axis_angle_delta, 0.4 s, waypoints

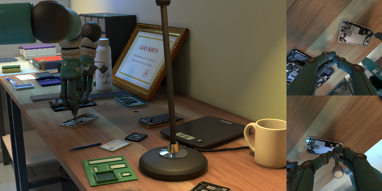R 500 -101 66, 0 0 -100, -70 -71 0, 4, tips 0 -11 145, 12 11 146, -12 11 146. L 555 29 49, -29 -12 -95, -70 -65 29, 0, tips 0 4 145, 12 -4 146, -12 -5 146. Base. Camera 172 -1256 391, 43 87 -25, 90 -45 -2

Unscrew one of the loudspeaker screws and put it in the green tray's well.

right position: 0.0 0.0 0.1; rotation: -0.21 0.96 -0.16 0.1; gripper: 0.0; thumb: 0.0 2.0 -1.0; index: 0.0 -1.6 -0.7; middle: 0.0 -1.8 -0.8
left position: 0.0 0.0 0.0; thumb: 0.0 -0.2 -0.1; index: 0.0 0.2 -0.1; middle: 0.0 0.1 0.0
base: 0.0 0.0 0.0
